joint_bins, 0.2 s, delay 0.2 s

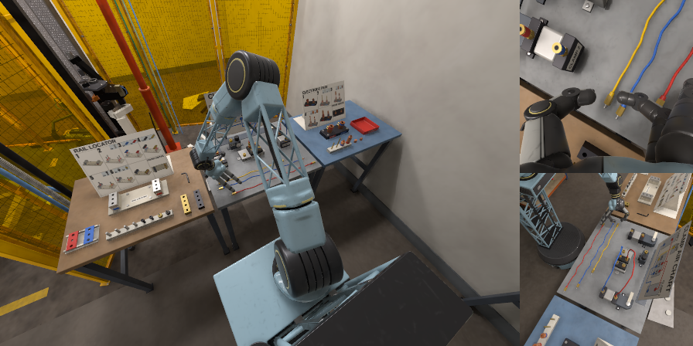R joints 13 51 30 112 93 -43 64, 727 22 77, 28 -33 -90, -92 -36 -15, 32, tips 0 -29 158, 30 125 157, 0 27 160, -30 124 157. Torso joints 632. Camera 7 166 929, 56 -31 -77, -49 -87 0

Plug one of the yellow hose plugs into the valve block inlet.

141 137 141 115 159 122 104 54 128 128 128 128 128 128 128 128 128 128 128 128 128
